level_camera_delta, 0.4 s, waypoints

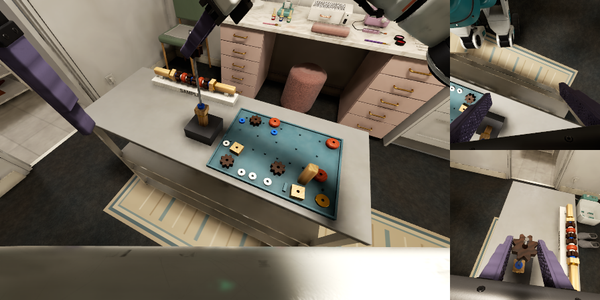R -80 192 444, -63 74 23, 35 0 94, 46. L -269 174 159, 0 100 0, -99 0 -10, 128. Camera 1258, 0 82 57, 100 0 0

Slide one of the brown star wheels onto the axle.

R500598500500500500491
